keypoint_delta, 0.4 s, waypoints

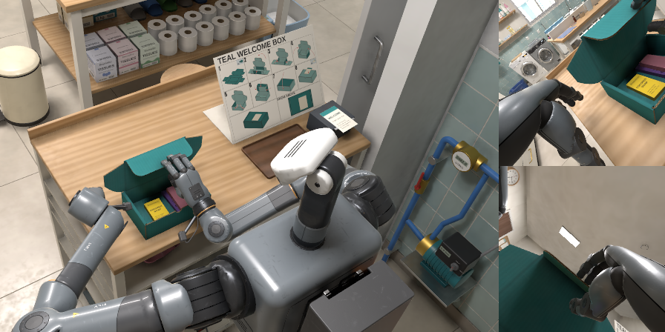R -100 1176 1061, -55 28 79, -23 -96 17, 35, tips 16 23 123, 26 75 123, 6 74 124, -15 71 121. L -270 1233 930, 6 100 6, 32 3 -95, 96, tips 17 13 122, 29 -106 124, 6 -107 125, -18 -107 121. Base. Camera 1357, 8 73 68, 99 -10 0

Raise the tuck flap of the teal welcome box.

R494449511517546474502547494t500496500i500501501m500499501r500505500 L500500500498501500499500500t500500500i500500500m500500500r500500500 B500500500
